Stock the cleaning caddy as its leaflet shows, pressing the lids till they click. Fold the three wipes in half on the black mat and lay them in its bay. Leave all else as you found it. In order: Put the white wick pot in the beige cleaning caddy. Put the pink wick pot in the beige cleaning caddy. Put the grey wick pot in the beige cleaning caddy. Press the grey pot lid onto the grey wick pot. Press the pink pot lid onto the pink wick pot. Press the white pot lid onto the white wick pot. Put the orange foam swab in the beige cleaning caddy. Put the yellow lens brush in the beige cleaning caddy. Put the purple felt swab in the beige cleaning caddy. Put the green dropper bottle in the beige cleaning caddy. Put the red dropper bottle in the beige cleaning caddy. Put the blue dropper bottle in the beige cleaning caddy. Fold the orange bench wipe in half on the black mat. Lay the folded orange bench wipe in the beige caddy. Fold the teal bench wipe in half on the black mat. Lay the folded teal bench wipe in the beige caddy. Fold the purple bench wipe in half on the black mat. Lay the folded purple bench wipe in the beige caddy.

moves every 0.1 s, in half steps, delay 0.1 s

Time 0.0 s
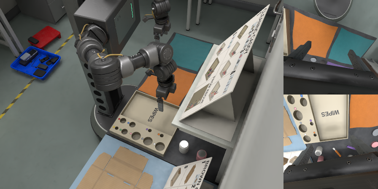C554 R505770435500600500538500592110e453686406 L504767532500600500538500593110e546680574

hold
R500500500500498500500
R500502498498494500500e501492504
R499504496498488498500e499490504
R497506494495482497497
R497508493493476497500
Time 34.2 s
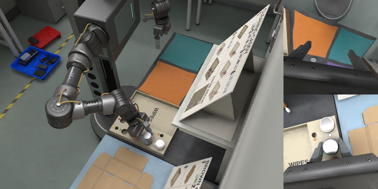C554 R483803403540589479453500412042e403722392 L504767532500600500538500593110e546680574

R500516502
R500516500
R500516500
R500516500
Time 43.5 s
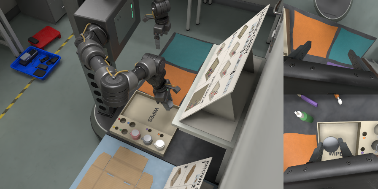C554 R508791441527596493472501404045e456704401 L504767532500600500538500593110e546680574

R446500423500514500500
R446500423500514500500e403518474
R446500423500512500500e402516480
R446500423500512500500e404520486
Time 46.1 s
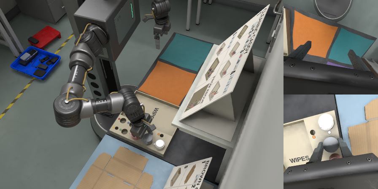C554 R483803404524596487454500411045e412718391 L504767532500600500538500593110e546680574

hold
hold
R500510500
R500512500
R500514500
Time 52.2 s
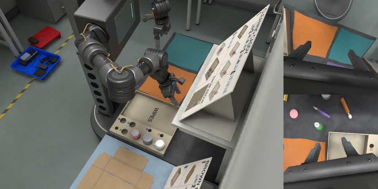C554 R522786450541591492481500402062e466701407 L504767532500600500538500593110e546680573

R557498574498494490500e575492561
R557500574498496490500e571494562
R557502574498496490500
R561506572498496492500
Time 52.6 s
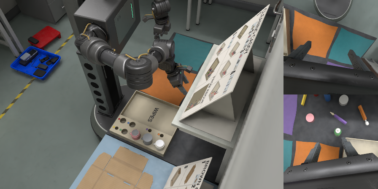C554 R534786466547588493485500401062e482700419 L504767532500600500538500593110e546680573

R564510565498496492500
R569522552500498492500
R573534539500498492500
R576544522
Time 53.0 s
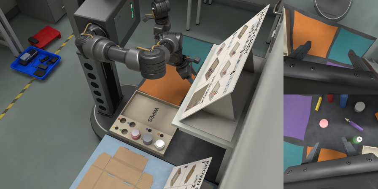C554 R547789479552585493487500401062e494703432 L504767532500600500538500593110e546680573

R575550508499500494500
R569554501e520548521
R559554499499500496500e516546517
R546550497e513544514
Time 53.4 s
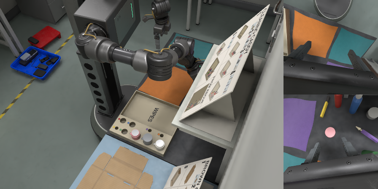C554 R562799483554584493487500401062e500714438 L504767532500600500538500593110e546680573

R533548494e508540509
R523538493e505528507
R515526495
R506514499
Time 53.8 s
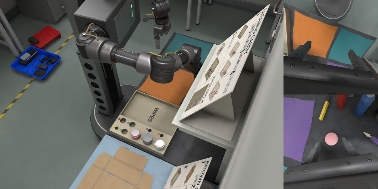C554 R570808482555583493487500401062e502721441 L504767532500600500538500593110e546680573

hold
R500500500
hold
hold
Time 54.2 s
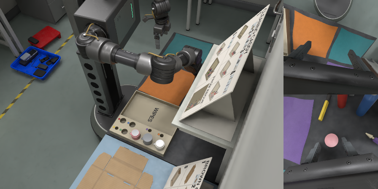C554 R571810482555583493487500401062e503723441 L504767532500600500538500593110e545680574

R504506497
R510514498
R514520497
R516522497
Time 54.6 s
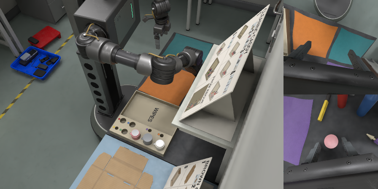C554 R572812482555583493487500401062e503724441 L504767532500600500538500593110e546680574

R514522497
R512518498
R508510498
hold
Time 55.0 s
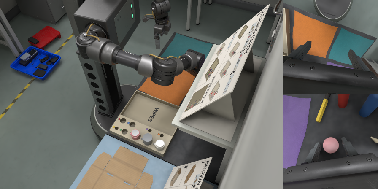C554 R575816481555583493487500401062e504727443 L504767532500600500538500593110e546680574

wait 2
R500500500500500500460
R500500500500500500460
R500500500500500500460
R498500500500500500460
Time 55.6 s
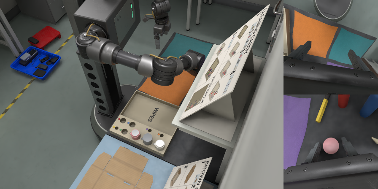C554 R575816481555583493487500401057e504728443 L504767532500600500538500593110e545680574

R498500500500500500460
R500500500500500500490
R500500500500500500490
R500500500500500500490
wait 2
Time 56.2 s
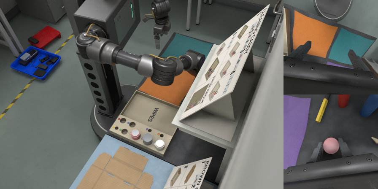C554 R575816481555583493487500401045e504728443 L504767532500600500538500593110e546680574

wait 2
R494490501
R486478503
R476462503
R466450503
R450444504
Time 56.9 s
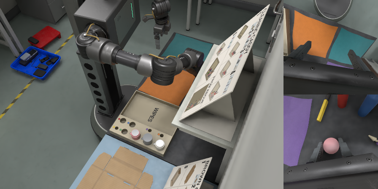C554 R572812481555583493487500401045e503725441 L504767532500600500538500593110e546680574

R435442502
R425444502e481448477
R420444499e480442479
R419448493e475444474
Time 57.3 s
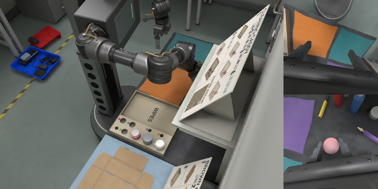C554 R560801482556583493487500401045e499715436 L504767532500600500538500593110e546680574

R420452485500498500500e470450469
R424462468500494500500
R429472449500492502500
R438484433500488502500
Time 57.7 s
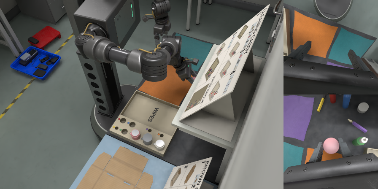C554 R544791479556582494489500401045e493706429 L504767532500600500538500593110e546680573

R444492423500486502500
R450498420500486500500
R450498420500488500500
R450498420500488500500e380520426
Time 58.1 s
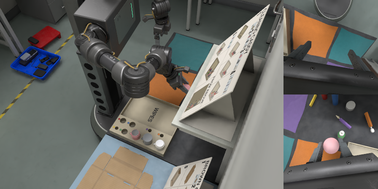C554 R532788463556583499498500400045e474707411 L504767532500600500538500593110e546680573

R450498420500486500500
R448498422500486500500
R444498423500488500500
R441500426500488500500
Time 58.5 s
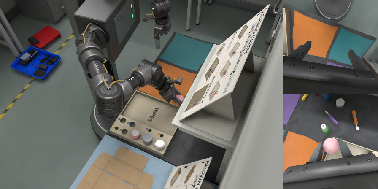C554 R522788447556583504507500400045e449712396 L504767532500600500538500593110e546680574

R436500431500490500500
R431500436500490500500
R425500441500492500500
R423502448500494500500
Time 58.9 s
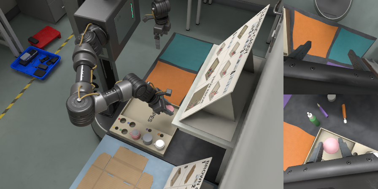C554 R509788433555583509515500401045e422718391 L504767532500600500538500593110e546680574

R418502453500494500500
R417502459
R413504462500496500500
R412504464
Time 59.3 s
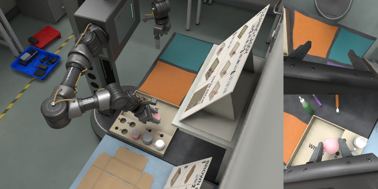C554 R492788422555583511519500402045e397724393 L504767532500600500538500593110e546680574

R414506466500496502500
R425512470e416530541
R440522473
R462530483
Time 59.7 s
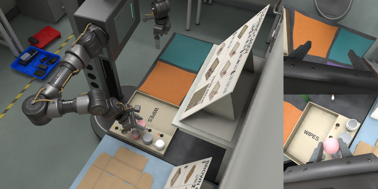C554 R475790415555583512521501402045e376729401 L504767532500600500538500593110e546680574

R480536492498498500500
R491532498
R495526497
R496514499
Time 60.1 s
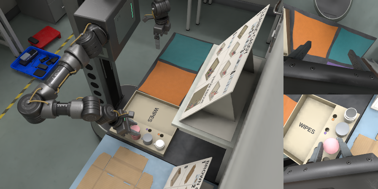C554 R469796413555583512523500403045e371732404 L504767532500600500538500593110e546680573

hold
hold
hold
hold
R500500500
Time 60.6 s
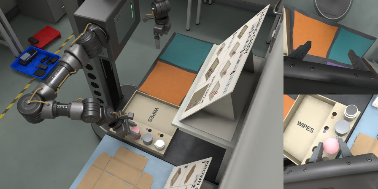C554 R469798412555583512522500403045e370732404 L504767532500600500538500593110e546680573

R500504500
R502508500
R502510502
R500512502
R500510500
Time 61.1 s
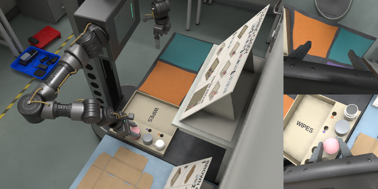C554 R469800412555583512522500403045e371732404 L504767532500600500538500593110e546680573

R500508500
R500508502
R500510502
R500508500
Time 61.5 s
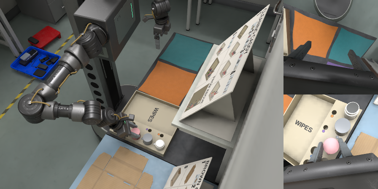C554 R469802412555583512522500403045e371731404 L504767532500600500538500593110e546680573

hold
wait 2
R500508500
R502512500
R502516502
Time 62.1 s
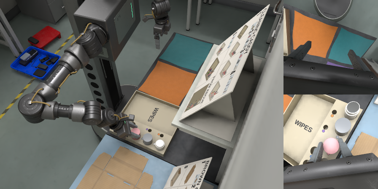C554 R469802413555583512522500403045e371731404 L504767532500600500538500593110e546680573

R504520501
R504524501
R504524501
R504526499
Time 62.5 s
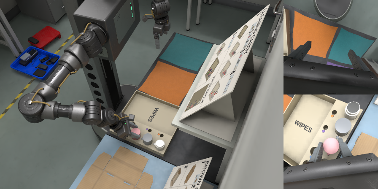C554 R470802413555582512522499403045e371731404 L504767532500600500538500592110e546680573

hold
hold
hold
R502520500
R500514500
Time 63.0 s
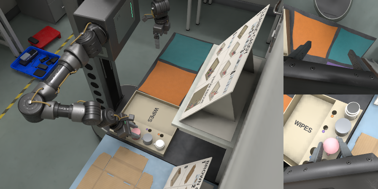C554 R470802413556582512522499403045e371731404 L504767532500600500538500592110e546680573

R500508500
R500502500
R498496500
R498492500
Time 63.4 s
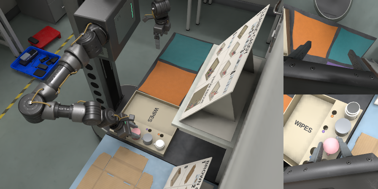C554 R470802413555582512522499403045e371731404 L504767532500600500538500593110e546680574

R498492500
hold
R500498500
hold
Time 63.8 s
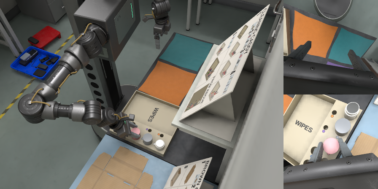C554 R469801413555583512522500403045e371731404 L504767532500600500538500593110e546680574

hold
R500502500
R500504500
R500506502
R500506502
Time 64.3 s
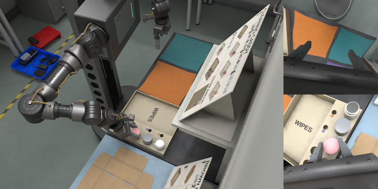C554 R469802412555583512522500403045e371731404 L504767532500600500538500593110e546680573

hold
hold
R500502500500502500518
hold
hold
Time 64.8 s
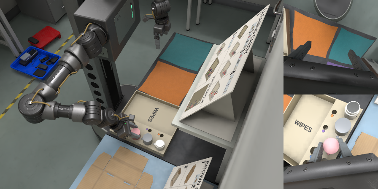C554 R469802413555583512522500402045e371731404 L504767532500600500538500593110e546680573

hold
hold
hold
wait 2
R500488500e498510502
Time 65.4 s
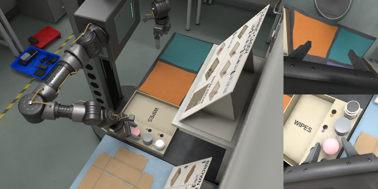C554 R469803412555583512522500402063e371731404 L504767532500600500538500593110e546680573

R502476500e496508503
R504458501
R511448502
R533448504502500498500
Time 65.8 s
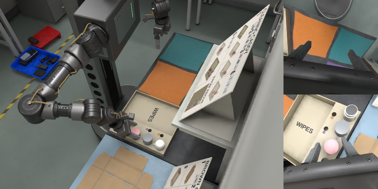C554 R470798412555583512522500402063e371732404 L504767531500600500538500593110e546680573

R558456505501500496500
R581474507501502496500
R591492509501502494500
R594504510502502491500
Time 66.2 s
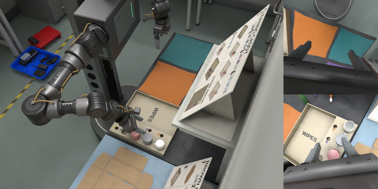C554 R480789413557581512521500402063e380728399 L504767532500600500538500593110e546680573

R591504509502504491500
R591504509500504492500
R594504510500504492500
R592508513501502494500
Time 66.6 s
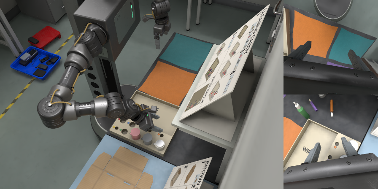C554 R499790415561578512519500402063e398723393 L504767532500600500538500593110e546680573

R590510513501502494500
R591514517500504492500
R589516519500504492500e591498499
R588520522e590500503
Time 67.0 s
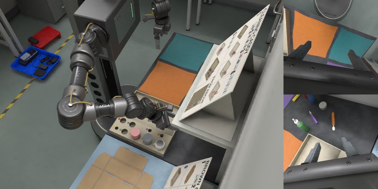C554 R518792418565575511517500401063e417722391 L504767532500600500538500593110e546680573

R586520522501502496500e591506507
R585524526501504496500e590512511
R583526529e587514518
R581528531499502496500e587516520
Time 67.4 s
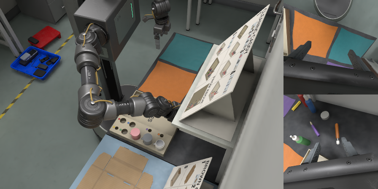C554 R536796423567573511515501401063e436723392 L504767532500600500538500593110e546680573

R581528529499502494500e582518523
R578528526
R573530520500502498500
R571526517
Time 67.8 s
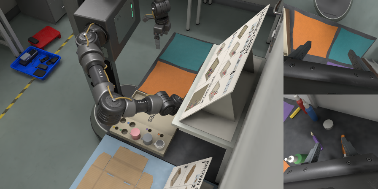C554 R553803429569571510514500401063e453727397 L504767532500600500538500593110e546680573

R568526513
R561524511
R553522508
R540516505
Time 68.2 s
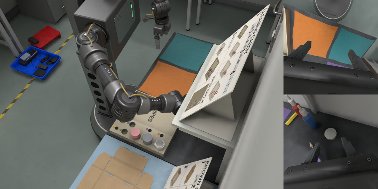C554 R567808432570571510514500401063e466731404 L504767532500600500538500593110e546680573

R527510503
R513506502
hold
hold
